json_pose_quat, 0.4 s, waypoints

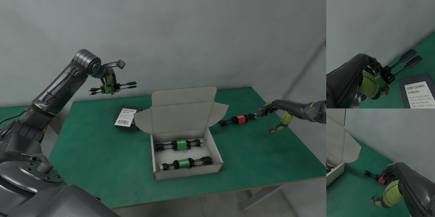R 611 -125 197, -2 22 -98, 77 63 13, 56, tips 15 11 124, 21 82 125, 4 83 125, -13 83 122, -27 85 109. L 487 528 205, 6 0 -100, -83 -56 -5, 44, tips 16 -15 124, 21 -74 125, 4 -74 126, -13 -72 122, -27 -69 109. Base. Head 29 44. Camera 95 41 633, 63 34 -70, 48 -88 0
{"right": {"position": [0.611, -0.125, 0.197], "rotation": [0.053, -0.419, -0.901, -0.096], "gripper": 0.056, "thumb": [0.015, 0.011, 0.124], "index": [0.021, 0.082, 0.125], "middle": [0.004, 0.083, 0.125], "ring": [-0.013, 0.083, 0.122], "little": [-0.027, 0.085, 0.109]}, "left": {"position": [0.487, 0.528, 0.205], "rotation": [0.016, -0.881, 0.471, -0.024], "gripper": 0.044, "thumb": [0.016, -0.015, 0.124], "index": [0.021, -0.074, 0.125], "middle": [0.004, -0.074, 0.126], "ring": [-0.013, -0.072, 0.122], "little": [-0.027, -0.069, 0.109]}, "base": [0.000, 0.000, 0.000], "head": [0.502, 0.774]}

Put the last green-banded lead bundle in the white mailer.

{"right": {"index": [0.021, 0.081, 0.125], "little": [-0.027, 0.086, 0.109]}, "left": {"position": [0.447, 0.424, 0.309], "rotation": [0.016, -0.881, 0.473, -0.031], "gripper": 0.030, "thumb": [0.015, -0.044, 0.117], "index": [0.020, -0.057, 0.121], "middle": [0.004, -0.065, 0.122], "ring": [-0.012, -0.068, 0.121], "little": [-0.027, -0.070, 0.109]}}
